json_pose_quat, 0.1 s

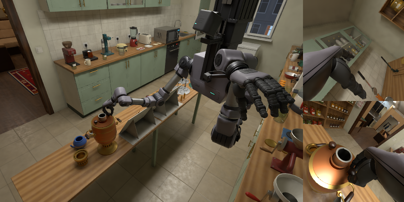R 593 -433 333, 0 0 -100, 60 -80 0, 21, tips 15 29 124, 22 65 125, 5 64 125, -11 40 66, -27 38 59. L 511 433 867, 27 67 -69, -50 -51 -69, 96, tips 15 12 123, 26 -105 124, 5 -106 125, -16 -106 122, -40 -102 103. Base. Camera 923 541 1117, -50 -67 -55, -81 58 4
{"right": {"position": [0.593, -0.433, 0.333], "rotation": [0.002, -0.948, -0.319, -0.002], "gripper": 0.021, "thumb": [0.015, 0.029, 0.124], "index": [0.022, 0.065, 0.125], "middle": [0.005, 0.064, 0.125], "ring": [-0.011, 0.040, 0.066], "little": [-0.027, 0.038, 0.059]}, "left": {"position": [0.511, 0.433, 0.867], "rotation": [0.392, -0.870, 0.299, -0.022], "gripper": 0.096, "thumb": [0.015, 0.012, 0.123], "index": [0.026, -0.105, 0.124], "middle": [0.005, -0.106, 0.125], "ring": [-0.016, -0.106, 0.122], "little": [-0.040, -0.102, 0.103]}, "base": [0.000, 0.000, 0.000]}

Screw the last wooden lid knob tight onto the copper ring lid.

{"right": {"position": [0.594, -0.432, 0.332], "rotation": [0.000, -0.992, -0.129, 0.000], "gripper": 0.004, "thumb": [0.016, 0.040, 0.121], "index": [0.022, 0.060, 0.124], "middle": [0.005, 0.061, 0.123], "ring": [-0.011, 0.040, 0.063], "little": [-0.027, 0.038, 0.057]}}
